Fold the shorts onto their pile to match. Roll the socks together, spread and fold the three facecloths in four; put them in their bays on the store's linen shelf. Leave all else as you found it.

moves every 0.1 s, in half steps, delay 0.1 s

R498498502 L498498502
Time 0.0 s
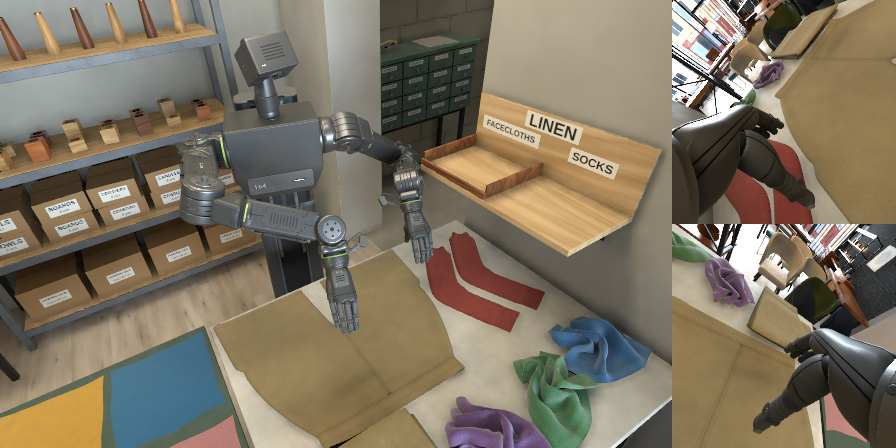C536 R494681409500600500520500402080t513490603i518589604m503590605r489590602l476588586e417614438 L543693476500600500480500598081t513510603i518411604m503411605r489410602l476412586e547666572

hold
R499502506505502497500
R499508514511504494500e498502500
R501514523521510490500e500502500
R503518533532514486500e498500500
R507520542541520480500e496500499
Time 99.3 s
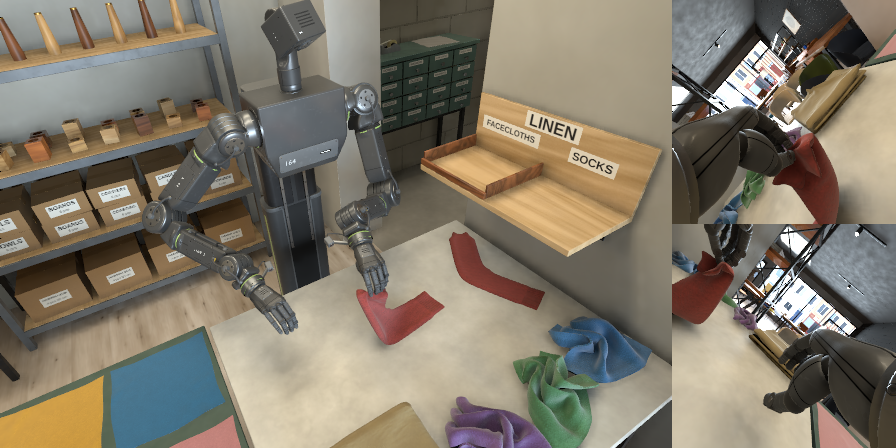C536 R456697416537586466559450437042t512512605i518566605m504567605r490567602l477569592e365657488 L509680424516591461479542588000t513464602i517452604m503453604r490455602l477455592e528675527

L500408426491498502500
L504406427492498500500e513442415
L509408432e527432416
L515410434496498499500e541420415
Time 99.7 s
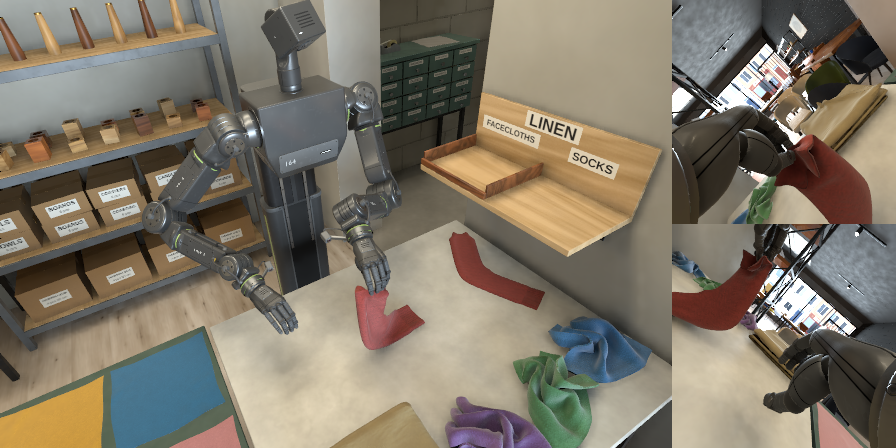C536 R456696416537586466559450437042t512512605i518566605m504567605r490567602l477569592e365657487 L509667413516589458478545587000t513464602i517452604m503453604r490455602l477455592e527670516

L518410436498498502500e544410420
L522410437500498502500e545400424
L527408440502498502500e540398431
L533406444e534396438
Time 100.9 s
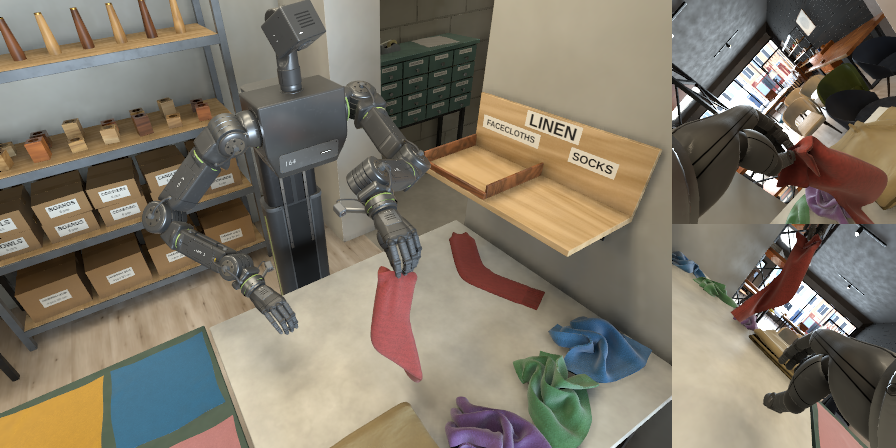C536 R456697416537586466559450437042t512512605i518566605m504567605r490567602l477569592e365657488 L520632390517590460475543587000t513464602i517452604m503453604r490455602l477455592e540631490

hold
hold
hold
L501498504
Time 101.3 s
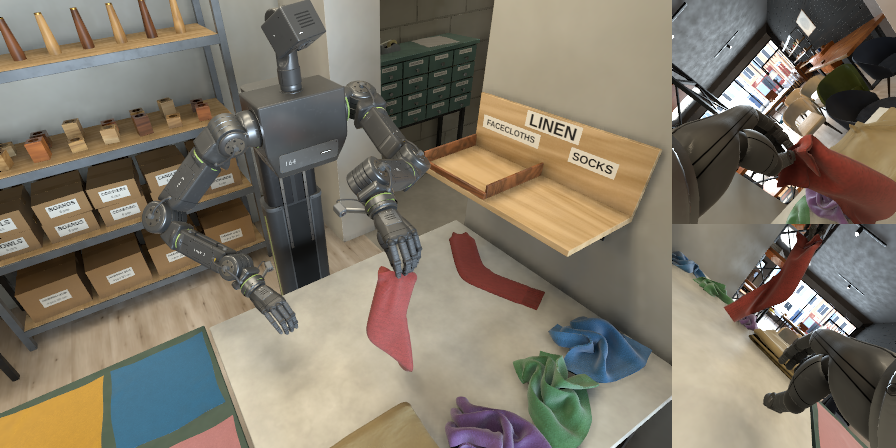C536 R456697416537586466559450437042t512512605i518566605m504567605r490567602l477569592e365657488 L520632389517590460475544586000t513464602i517452604m503453604r490455602l477455592e540631490

L503498507
hold
hold
hold
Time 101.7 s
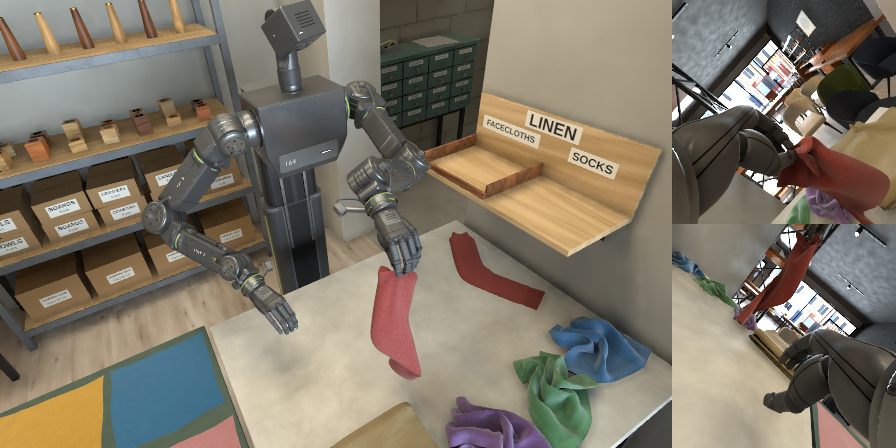C536 R456697416537586466559450437042t512512605i518566605m504567605r490567602l477569592e365657488 L520632390517590460475544586000t513464602i517452604m503453604r490455602l477455592e540631490

hold
hold
hold
hold
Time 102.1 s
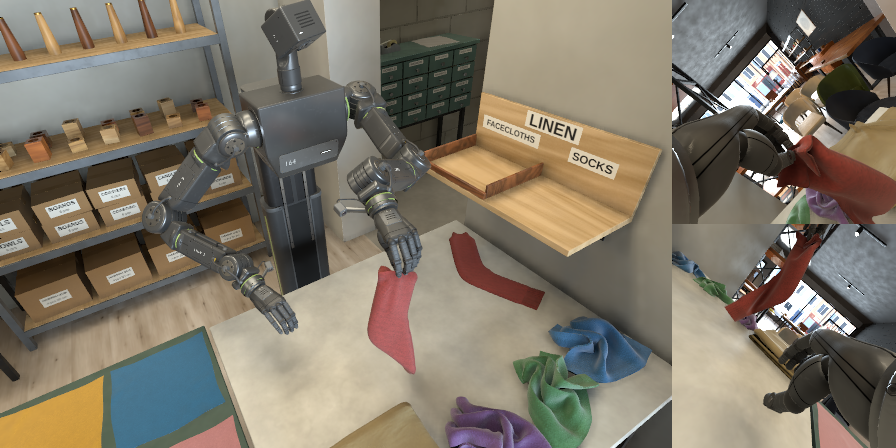C536 R456697416537586466559450437042t512512605i518566605m504567605r490567602l477569592e365657488 L520632390517590460475544586000t513464602i517452604m503453604r490455602l477455592e540631490

hold
hold
hold
hold
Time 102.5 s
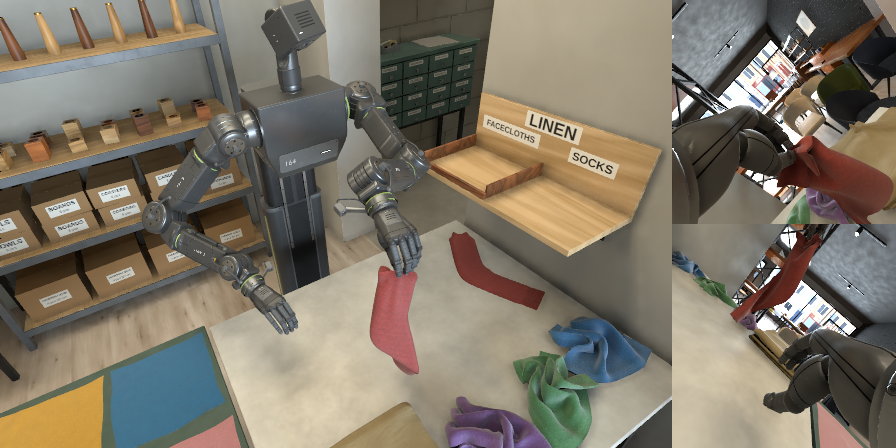C536 R456697416537586466559450437042t512512605i518566605m504567605r490567602l477569592e365657488 L520632390517590460475544586000t513464602i517452604m503453604r490455602l477455592e540631490

hold
hold
hold
hold
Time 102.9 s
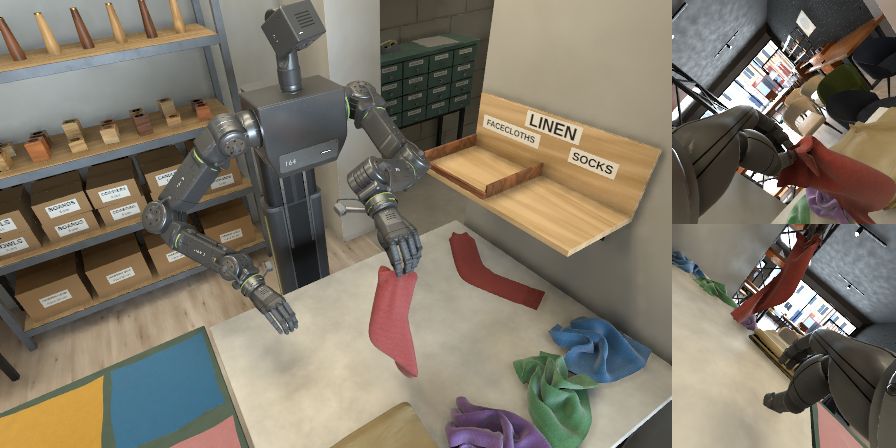C536 R456697416537586466559450437042t512512605i518566605m504567605r490567602l477569592e365657488 L520632390517590460475544586000t513464602i517452604m503453604r490455602l477455592e540631490

hold
hold
hold
hold
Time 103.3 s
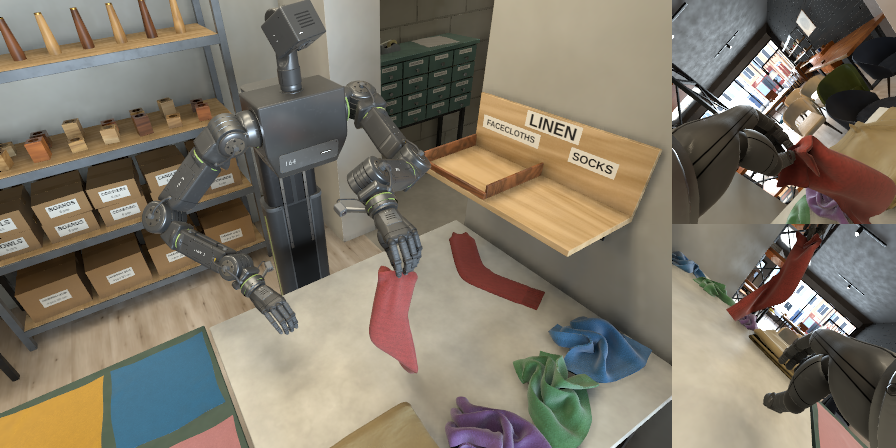C536 R456697416537586466559450437042t512512605i518566605m504567605r490567602l477569592e365657488 L520632390517590460475544586000t513464602i517452604m503453604r490455602l477455592e540631490

hold
hold
hold
hold
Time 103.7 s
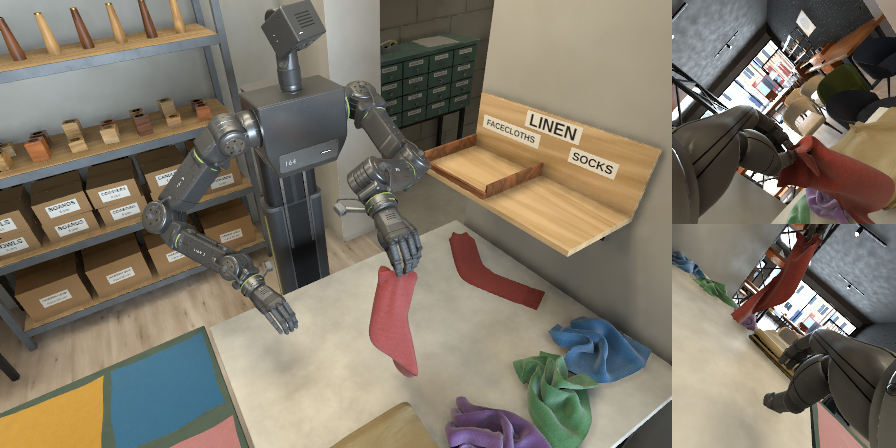C536 R456697416537586466559450437042t512512605i518566605m504567605r490567602l477569592e365657488 L520632390517590460475544586000t513464602i517452604m503453604r490455602l477455592e540631490

hold
hold
hold
hold
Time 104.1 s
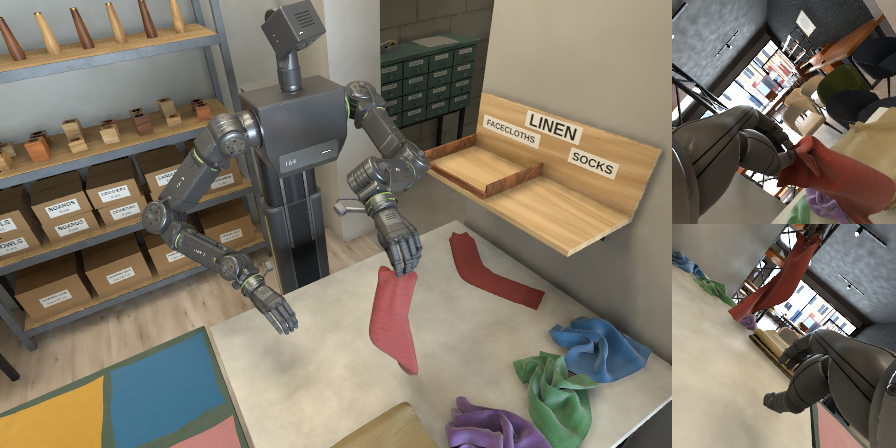C536 R456697416537586466559450437042t512512605i518566605m504567605r490567602l477569592e365657488 L520632390517590460475544586000t513464602i517452604m503453604r490455602l477455592e540631490

hold
R488494499502506502500 L499506504502502500500
R475490494503512505500t500499500i500501500m500501500l500501500 L495514503502506500500
R457486489504520509500 L489524502504510501500
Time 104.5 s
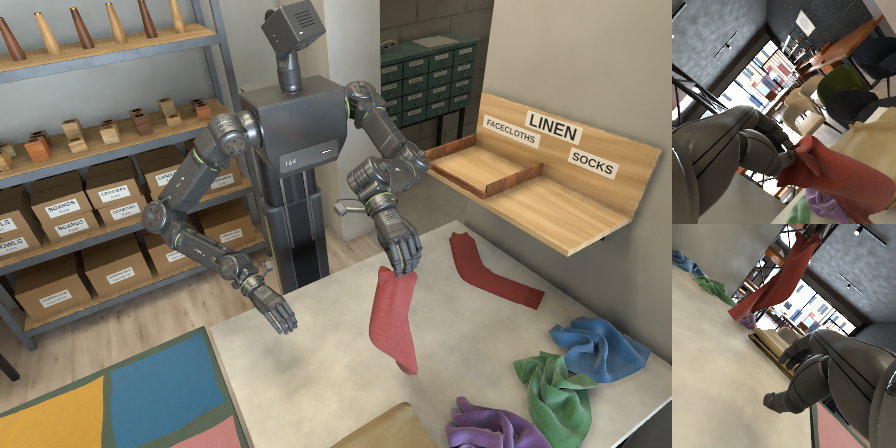C536 R454696415535587466558451435042t512512605i518567605m504567605r490567602l477569592e365657488 L520633390516590460476543587000t513464602i517452604m503453604r490455602l477455592e540631491

R446486486506524511500t500498500i500502500m500502500r500502500l500502500 L485532503504512501500
R438484482508522512500 L479538504506514501500
R436486482510518512500t500498500i500502500m500502500r500503500l500502500 L472542504506514501500
R436488482510508510500t500497500i500503500m500503500r500503500l500503500 L462544506506514501500
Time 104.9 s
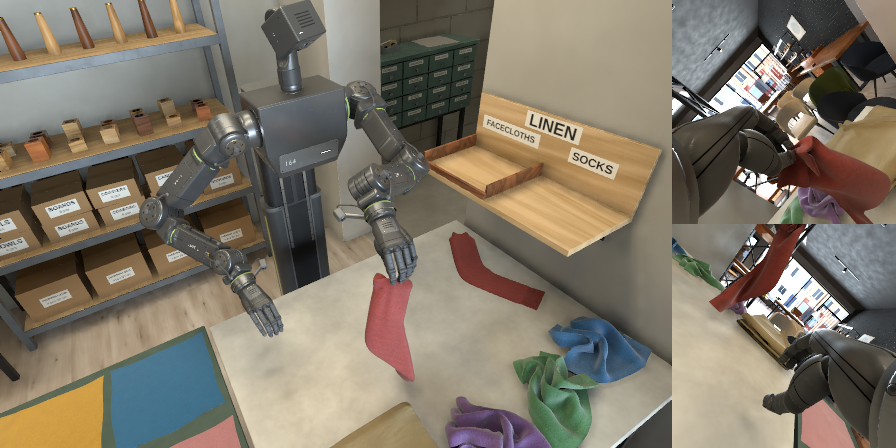C536 R445694412526590466553457427046t512510605i518568605m503569605r490569602l477571592e361654490 L517639390513591462482540590000t513464602i517452604m503453604r490455602l477455592e540634491

R436488482510498510500m500502500 L453544508504512501500e492510500
R438492482510492508500t500495500i500505500m500504500r500504500l501502500 L446544513504510501500e494506501
R442492483508488508500t500497500i500502500m500502500r500502500l500501500 L445546517504510501500e500500500
R448494485508488508500t500495500i500505500m500505500r500505500l500504499 L447546519504508501500e496502499
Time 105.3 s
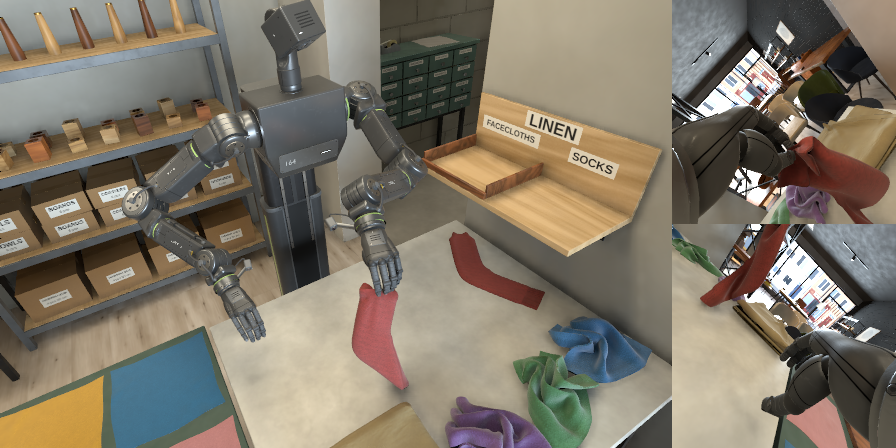C536 R434693409522593471556464426054t512506605i518573605m503573605r490573602l477574592e355641484 L508646391511592463487538592000t513464602i517452604m503453604r490455602l477455592e539635492

R452494487507490508500t500497500i500502500m500503500r500503500l500503499 L450548522503504503500e496504499
R457496489507490508500t500495500i500504500m500505500r500505500l500504498 L452548524503502503500e490510500
R459496491507490506500t500497500m500503500r500503500 L453548527504500501500e492508500
R463496492507490506500t500496500i500504500m500504500r500504500l500504498 L454548531504500501500e494504499
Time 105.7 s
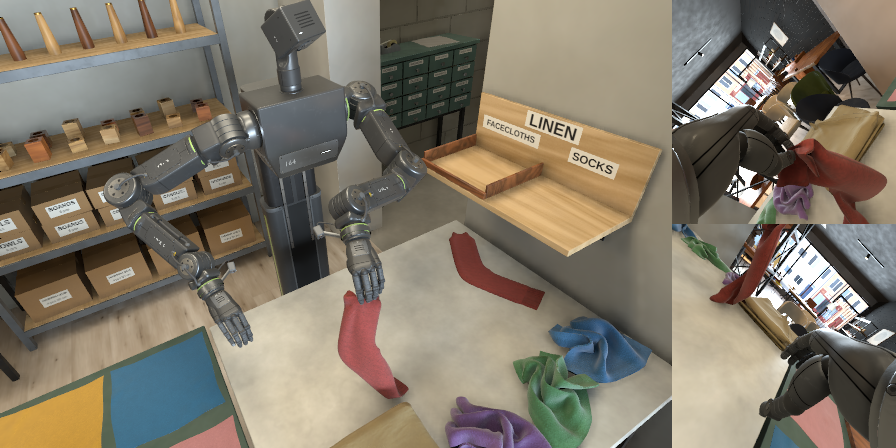C536 R428693407520595476561468428062t512502605i518576605m503577605r490577603l477577591e352631480 L501653393509593464489537592000t513464602i517452604m503453604r490455602l477455592e539636492

R469496493507492506500i500504500m500503500 L456546531504500501500e496500499
R477496495507494506500t500497500m500503500r500502500l499505498 L465540529504500501500e496502499
R484496499505494505500 L474530525
R492498500 L486518517
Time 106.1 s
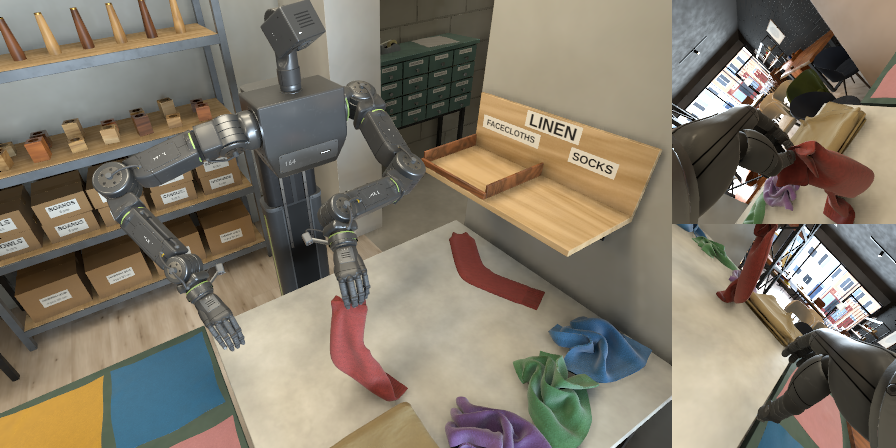C536 R422693406519596480565473429070t512498605i518580605m503580605r490580603l477579590e351620475 L494661398509594466489535593000t513464602i517452604m503453604r490455602l477455592e538637492

Rl500502499 L494508511
hold
hold
hold
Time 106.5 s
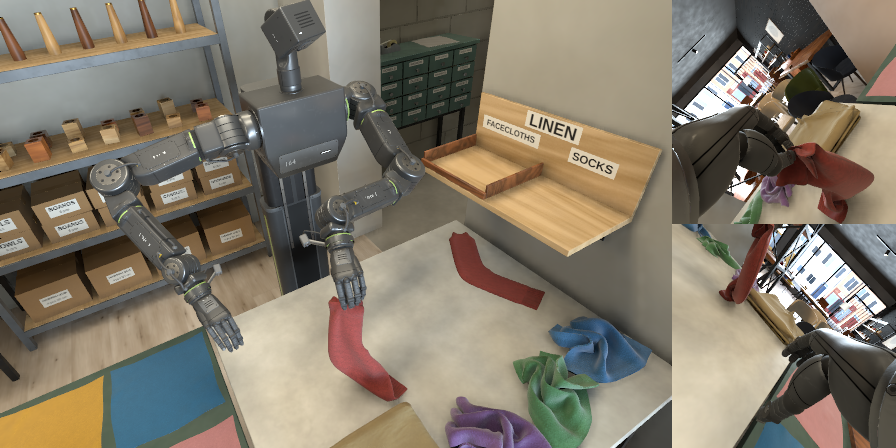C536 R422693406518597481567474430071t512497605i518581605m503581605r490581603l477579590e352617473 L493663399509594467489534593000t513464602i517452604m503453604r490455602l477455592e538638492

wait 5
L490498516504502501500
L477500530508504502500
L463500547512508501500
L457502558516510501500e503490497
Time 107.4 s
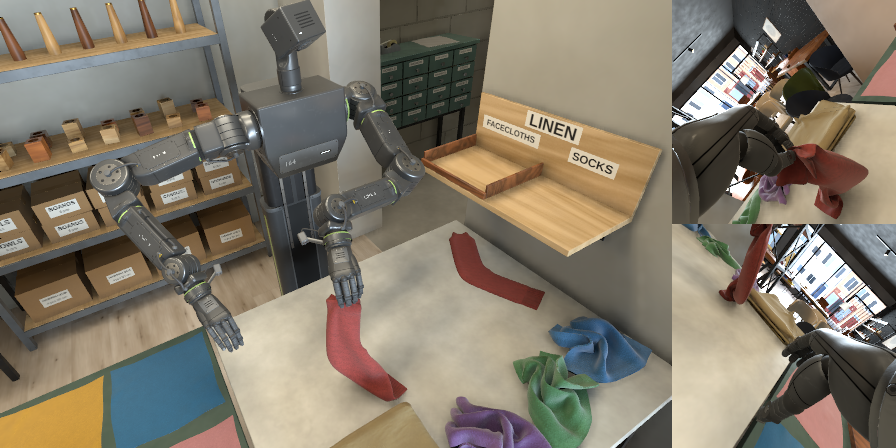C536 R422693406518597481567474430071t512497605i518581605m503581605r490581603l477579590e352617473 L490663402508595470490531595000t513464602i517452604m503453604r490455602l477455592e538638492

L454502568518512502500e512472492
L458506571520510500500e519458490
L463514574520508500500e519452488
L470522573521506498500e517450487
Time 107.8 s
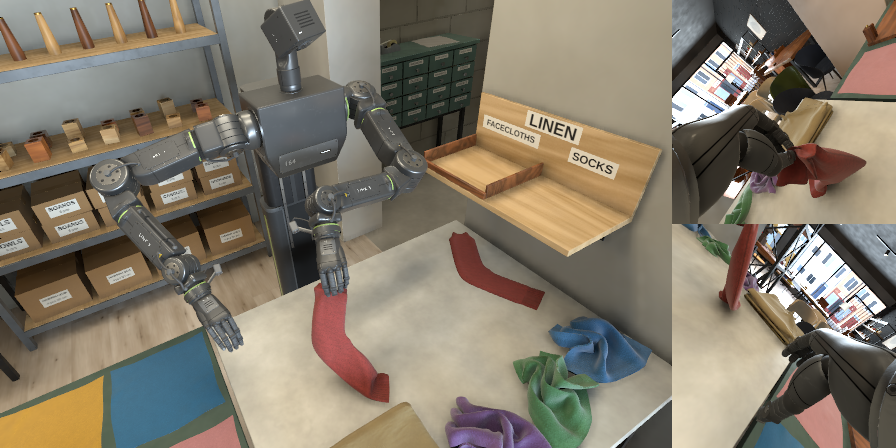C536 R422693406518597481567474430071t512497605i518581605m503581605r490581603l477579590e352617473 L483664413506598479496521598000t513464602i517452604m503453604r490455602l477455592e540634491

L472532574521506496500e511448486
L476542573522504495500e507450487
L481548569519504496500e501452486
L485552566517502496500e499454487
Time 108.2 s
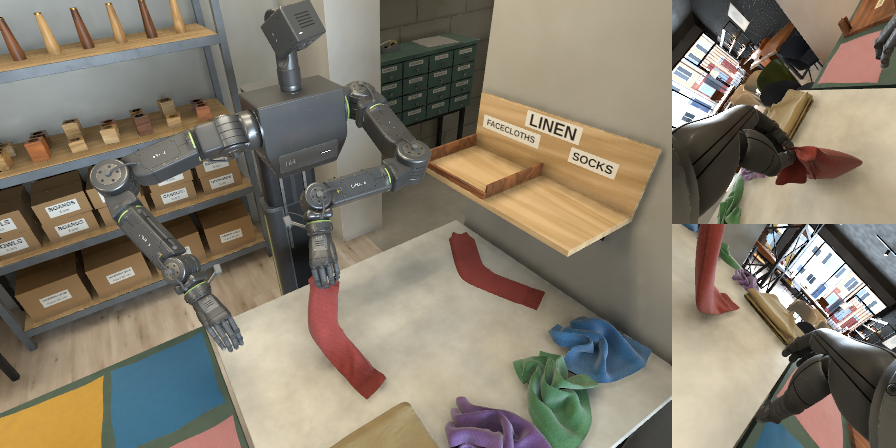C536 R422693406518597481567474430071t512497605i518581605m503581605r490581603l477579590e352617473 L478670425508599489499511599000t513464602i517452604m503453604r490455602l477455592e542626490

L489556561513502497500e496460489
L489560559511500496500e488462487
L492566556509500496500e484476488
L492570554510500494500e483506494
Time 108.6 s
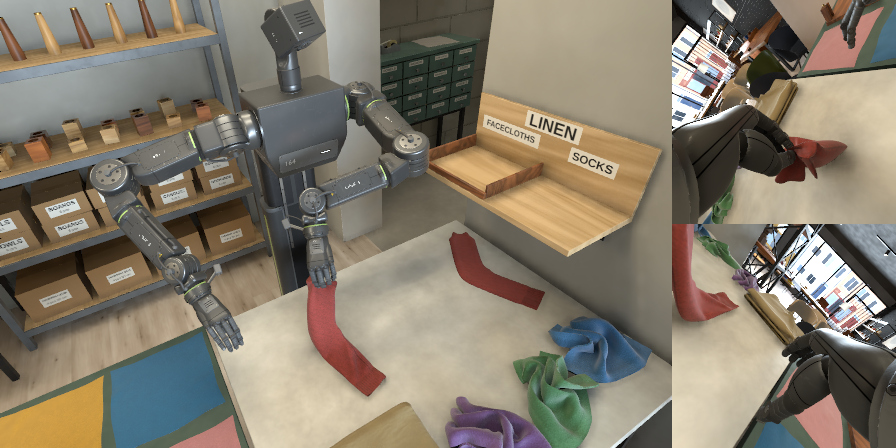C536 R422693406518597481567474430071t512497605i518581605m503581605r490581603l477579590e352617473 L477679433510599495500505600000t513464602i517452604m503453604r490455602l477455592e542621488

L493572552e487540503
L493574552507500495500e488560510
L493572550507500495500
L493572550507500495500e489560514
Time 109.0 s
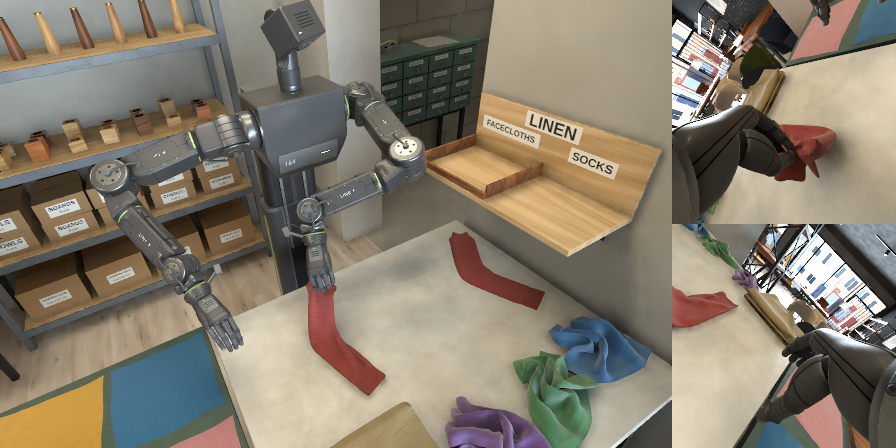C536 R422693406518597481567474430071t512497605i518581605m503581605r490581603l477579590e352617473 L475690441513599499500501600000t513464602i517452604m503453604r490455602l477455592e540624488

L493570550507500495500e488564518
L493570550509500496500e487564520
L496572548509500496500
L496570546507500495500e489558524
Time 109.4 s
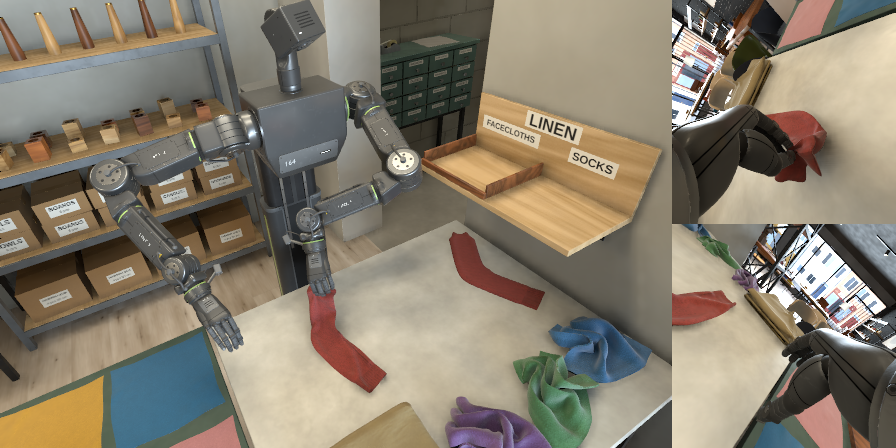C536 R422693406518597481567474430071t512497605i518581605m503581605r490581603l477579590e352617473 L474702449515599504499496600000t513464602i517452604m503453604r490455602l477455592e538634491

L495560540507500497500e489548520
L497546532
L500528520
hold
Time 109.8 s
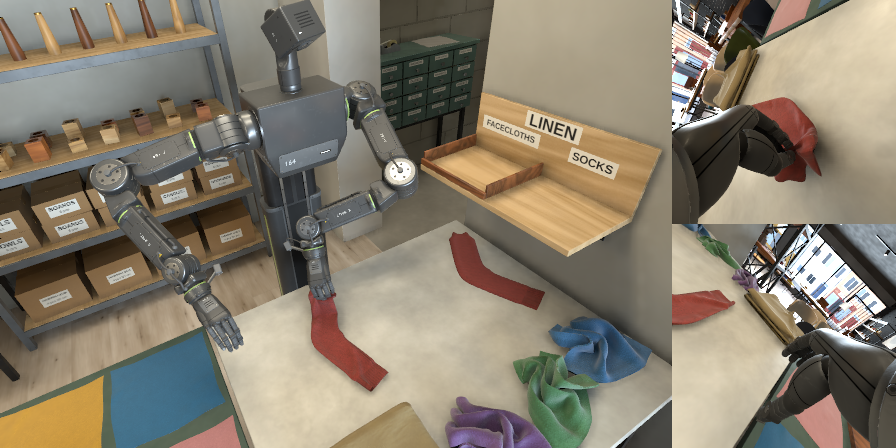C536 R422693406518597481567474430071t512497605i518581605m503581605r490581603l477579590e352617473 L474712455517598507499493600000t513464602i517452604m503453604r490455602l477455592e537643495

hold
hold
hold
L497500514
L495502521
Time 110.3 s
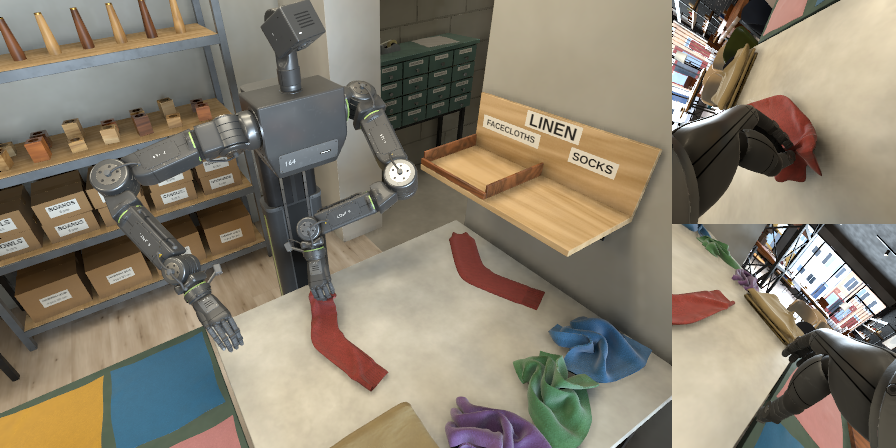C536 R422693406518597481567474430071t512497605i518581605m503581605r490581603l477579590e352617473 L474713455517598507499493600000t513464602i517452604m503453604r490455602l477455592e537643495

L494508527
L496514526498500498500
L499524516497500497500
L499530504494500499500
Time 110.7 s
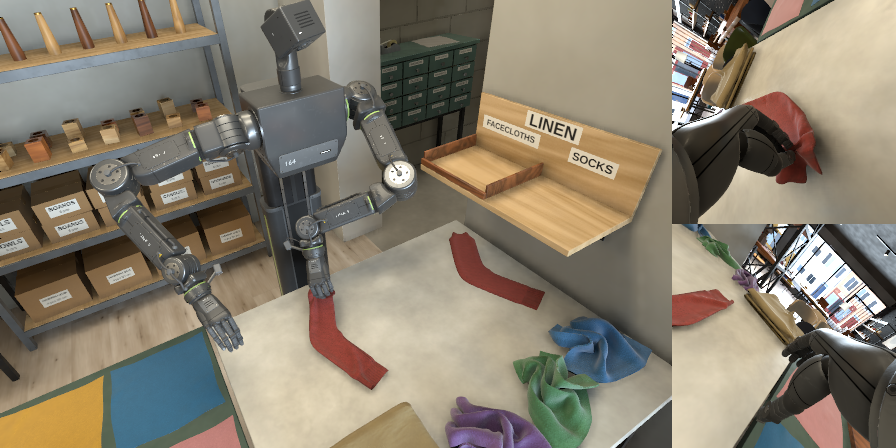C536 R422693406518597481567474430071t512497605i518581605m503581605r490581603l477579590e352617473 L473715459518598507499493600000t513464602i517452604m503453604r490455602l477455592e536646496

L501536494492500500500e490532518
L502538490492500500500e490532518
L502532490492500500500
L502524492492500500500
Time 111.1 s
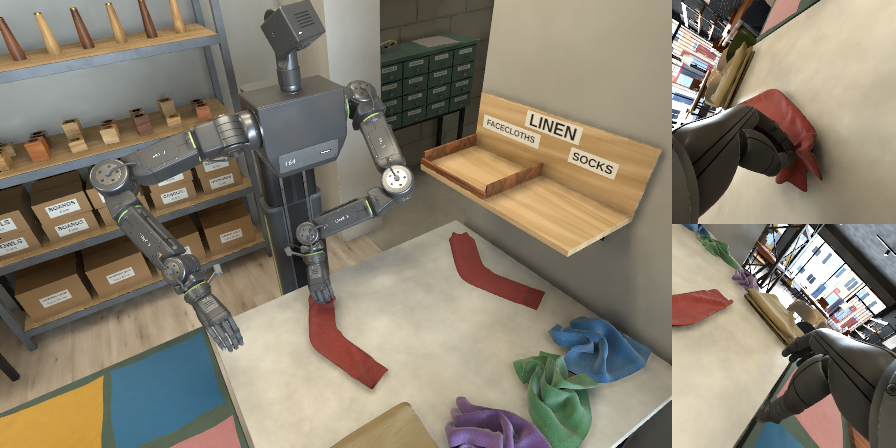C536 R422693406518597481567474430071t512497605i518581605m503581605r490581603l477579590e352617473 L473720458518598503499497600000t513464602i517452604m503453604r490455602l477455592e535649498

L501514496
hold
hold
hold
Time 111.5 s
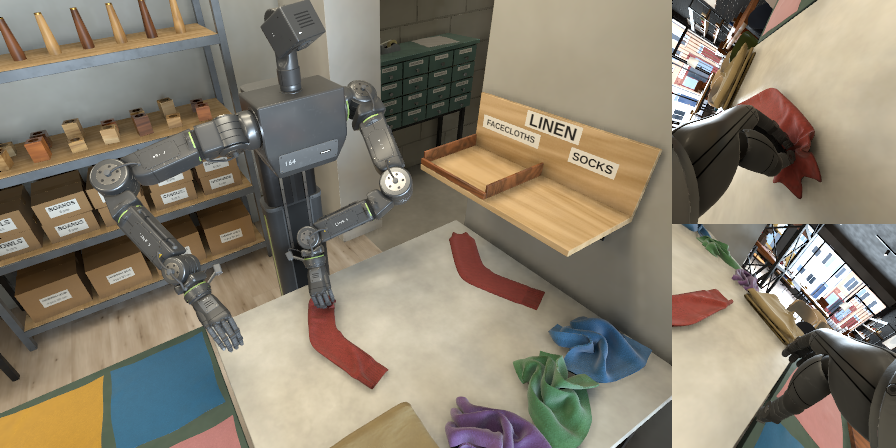C536 R422693406518597481567474430071t512497605i518581605m503581605r490581603l477579590e352617473 L473722457518598500499500600000t513464602i517452604m503453604r490455602l477455592e534651499

L501500504
L501500506
L500500508t500498499i500503499m500500501r500499500l499498500
L500498508t500504501i500499500m500497501r500495500l500494500
L500498508t499510502i500495501m500493501r500492500l500493500
L500498508m500495501l500494500
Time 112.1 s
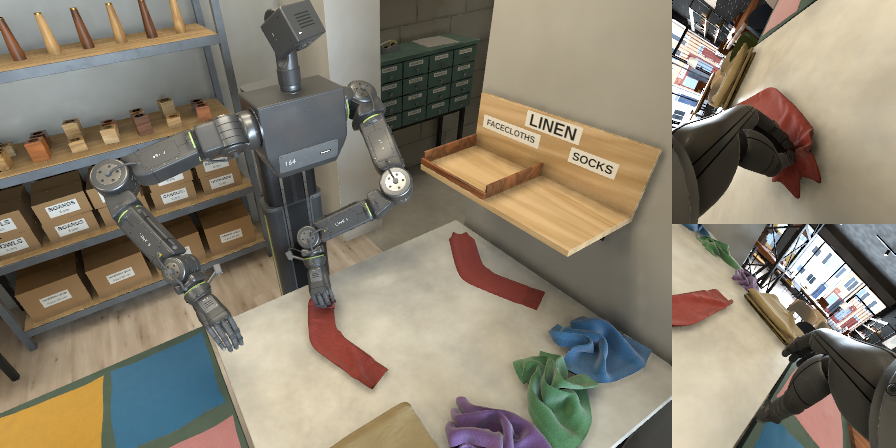C536 R422693406518597481567474430071t512497605i518581605m503581605r490581603l477579590e352617473 L473723457518598500499500600000t513465603i517452604m503452605r490454602l477452592e534651499

L500498508t500510501i500493500m500493500r500492500l500493500
L500500508t500504500i500498500m500498500r500497500l500496500
L500500508t500507500i500494500m500494500r500493500l500492500
L502500509t500503500i500497500m500498500r500497500l500497500
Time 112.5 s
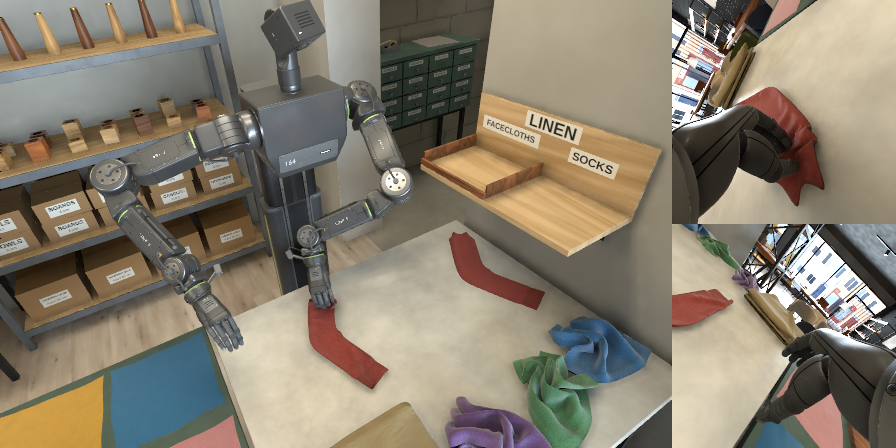C536 R422693406518597481567474430071t512497605i518581605m503581605r490581603l477579590e352617473 L473723458518598500499500600018t513476604i517446605m503445605r490445602l477444592e534652500

L502498509t500507500i500493500m500494500r500493500l500493500
L502498509t500502500i500498500m500498500r500498500l500498500
L500498508t500507500i500493500m500493500r500494500l500493500
L500500508t500502500i500497500m500498500r500498500l500498500
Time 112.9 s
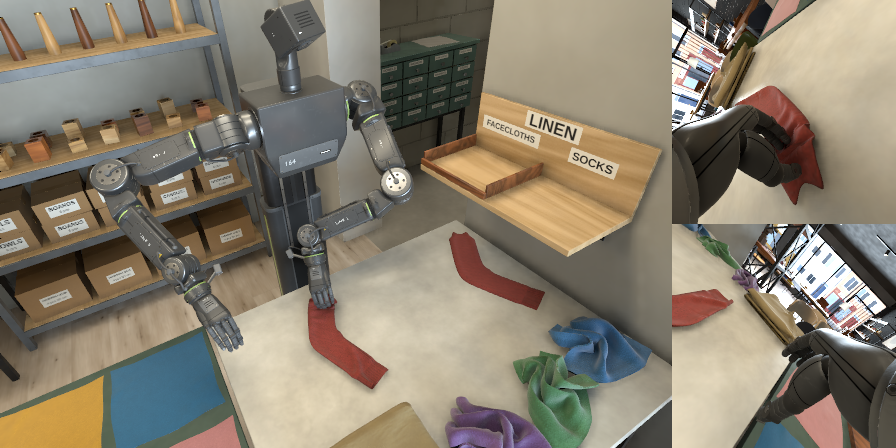C536 R422693406518597481567474430071t512497605i518581605m503581605r490581603l477579590e352617473 L473722459518598500499500600029t512481604i517440605m503440605r489439602l477438592e535652500

L500500508t500507500i500493500m500493500r500493500l500494500
L500500508r500495500
hold
hold
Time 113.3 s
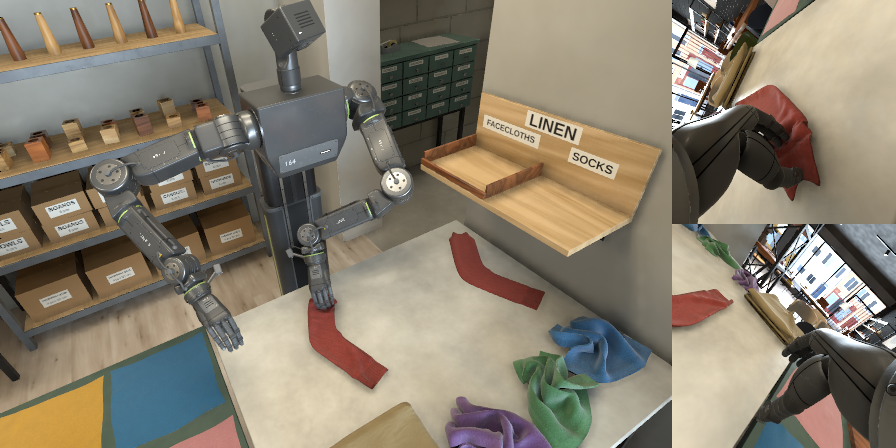C536 R422693406518597481567474430071t512497605i518581605m503581605r490581603l477579590e352617473 L473723460518598500499500600042t512488604i517433605m503433605r489433602l477431592e535652500

L501498504
Ll500499500
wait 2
L500480502496502499500e503484488
L500460502494502501500e498448463
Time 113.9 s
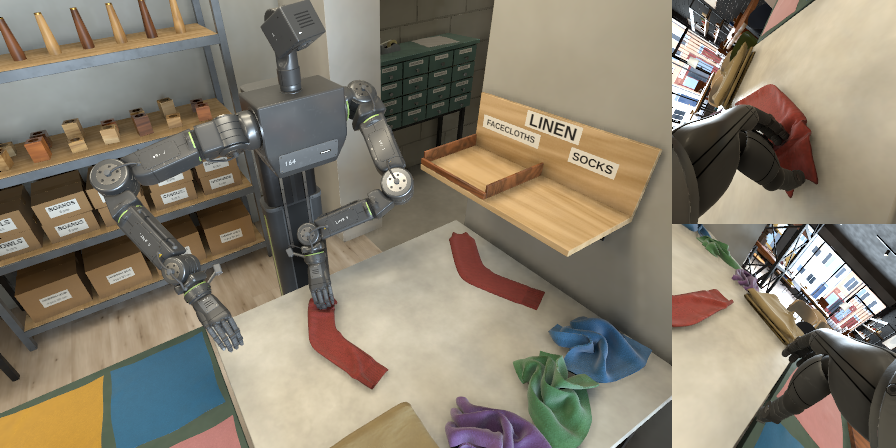C536 R422693406518597481567474430071t512497605i518581605m503581605r490581603l477579590e352617473 L473722461518598500499500600044t512489604i517433605m503432605r489432602l477430592e535652500

L498446500490502500500e492418443
L500446492485502501500e483406439
L497452477484502500500e485428456
L495458458482502500500e490466479
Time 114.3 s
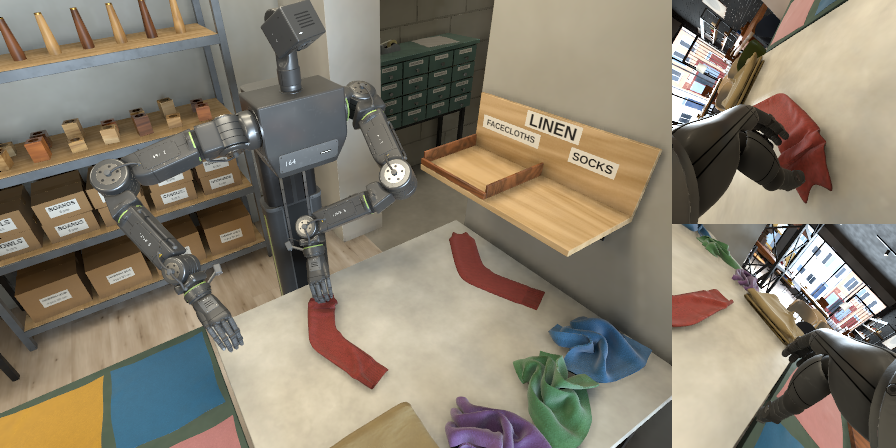C536 R422693406518597482567474430071t512497605i518581605m503581605r490581603l477579590e352617473 L473715460517598494500506600044t512489604i517433605m503432605r489432602l477430592e535642493

L490466432482504500500e492502498
L486472415480504500500e492526510
L486482415482504500500e488536516
L490490426486502499500e486536515
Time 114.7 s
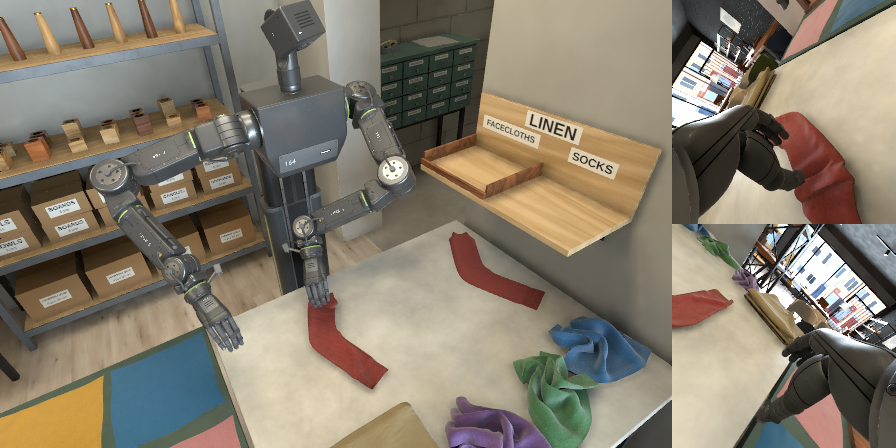C536 R422693406518597481567474430071t512497605i518581605m503581605r490581603l477579590e352617473 L470709447517597483503517598044t512489604i517433605m503432605r489432602l477430592e533641492

L496496452e491526512
hold
hold
L500500500498500502500
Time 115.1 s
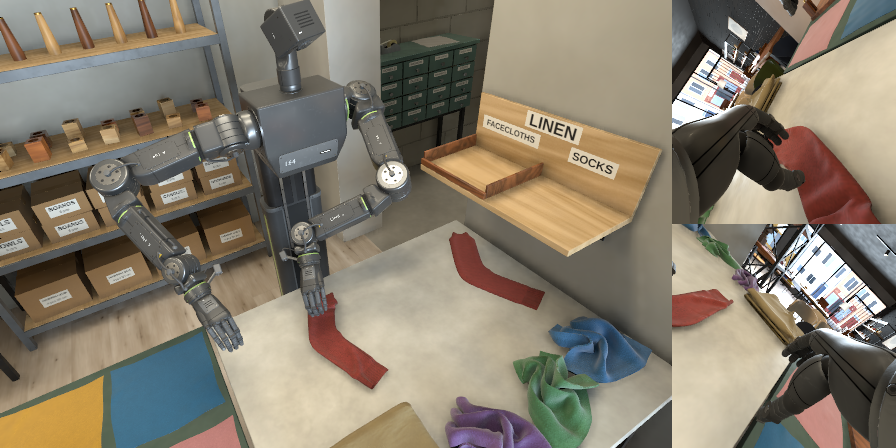C536 R422693406518597481567474430071t512497605i518581605m503581605r490581603l477579590e352617473 L470709440517596480503520598044t512489604i517433605m503432605r489432602l477430592e532644493

hold
hold
hold
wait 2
Le505536524
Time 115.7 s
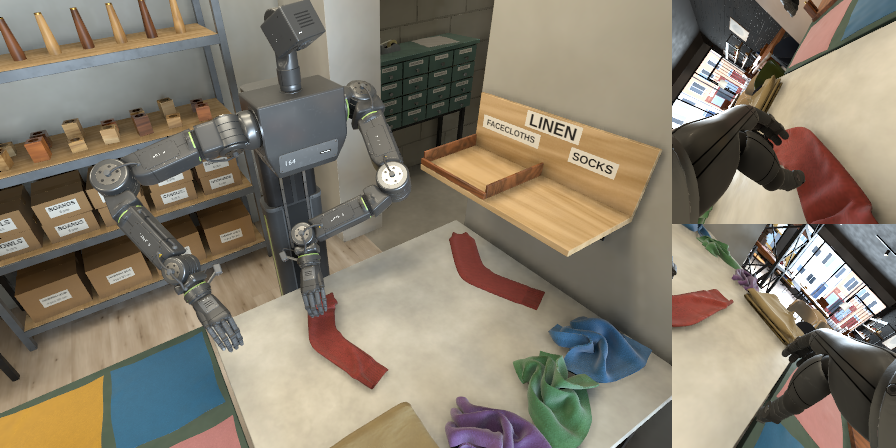C536 R422693406518597481567474430071t512497605i518581605m503581605r490581603l477579590e352617473 L470709440517596479503521598044t512489604i517433605m503432605r489432602l477430592e532644494

L499498504e505572550
Le500602576
Le487608589
Le473606596
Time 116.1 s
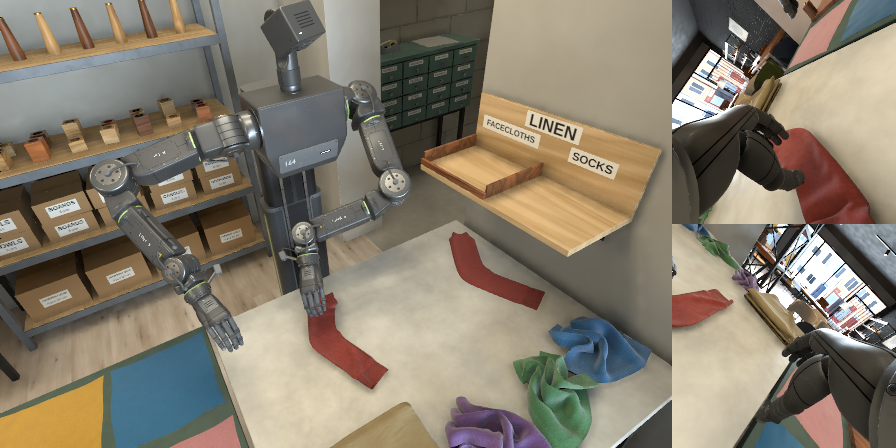C536 R422693406518597482567474430071t512497605i518581605m503581605r490581603l477579590e352617473 L469709440516596479503521598044t512489604i517433605m503432605r489432602l477430592e532657503

Le457600601
Le443590602
Le426580603
Le413568600
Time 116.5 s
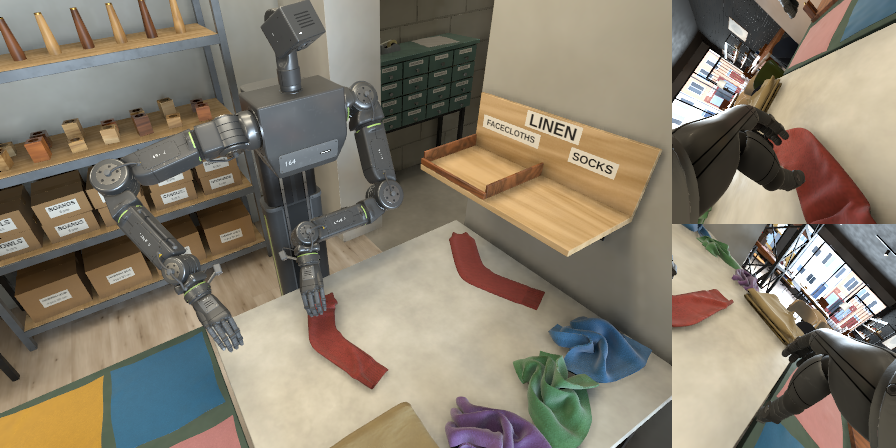C536 R422693406518597481567474430071t512497605i518581605m503581605r490581603l477579590e352617473 L469708440516596479503521598044t512489604i517433605m503432605r489432602l477430592e524672519

Le408554592
L503502503e428534566
L503502503498500498500e457516538
hold
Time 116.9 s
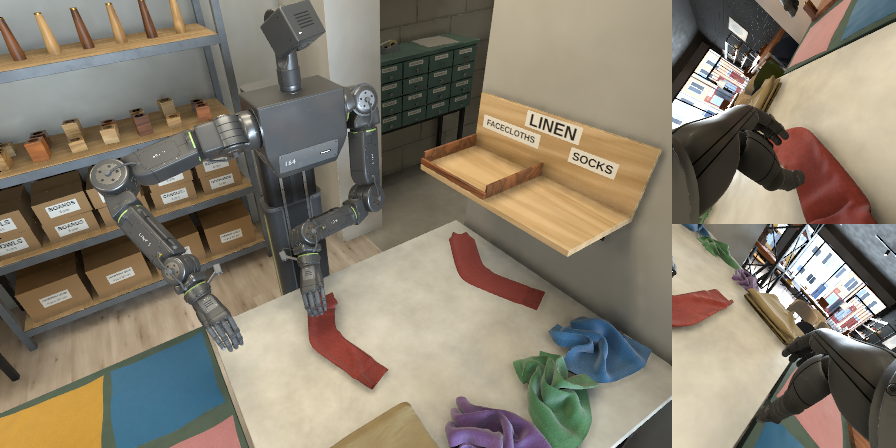C536 R422693406518597481567474430071t512497605i518581605m503581605r490581603l477579590e352617473 L470709440517596479503521598044t512489604i517433605m503432605r489432602l477430592e512679530

hold
hold
hold
L519498514500498502500e521502505
L541498527500494502500e539506519
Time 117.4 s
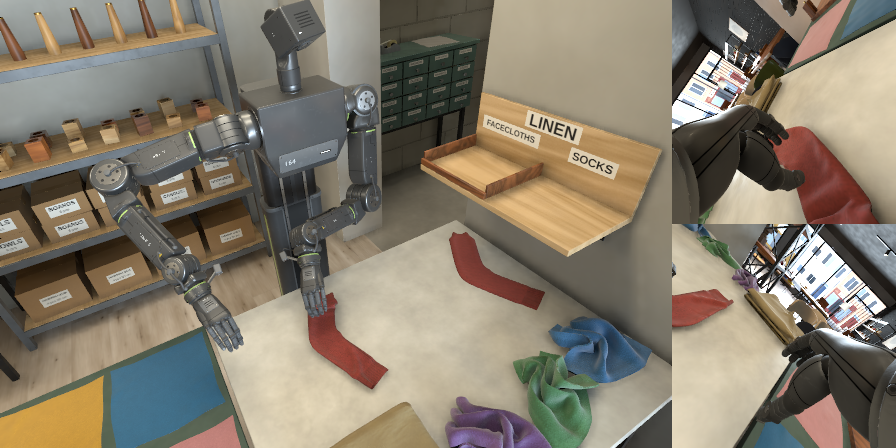C536 R422693406518597481567474430071t512497605i518581605m503581605r490581603l477579590e352617473 L470709440517596479503521598044t512489604i517433605m503432605r489432602l477430592e512679531

L570498546500490502500e557510541
L588500558500488502500e563512557
L600500565500486502500e569510570
L604502568500486502500e570506575
